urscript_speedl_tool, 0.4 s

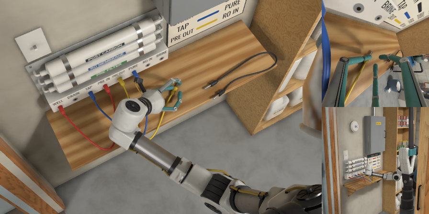R 58 1271 677, 52 59 62, 85 -41 -33, 26, tips 0 -19 200, 17 10 200, -17 10 200. Base. Camera 2092, 0 90 43, 100 0 0

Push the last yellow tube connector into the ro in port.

speedl(in_tool([-0.013, -0.021, -0.024, 0.00, 0.00, 0.00]), a=5)
rq_move(217)
set_thumb([0.000, 0.000, 0.000])
set_index([0.000, 0.000, 0.000])
set_middle([0.000, 0.000, 0.000])
set_base([0.000, 0.000, 0.000])
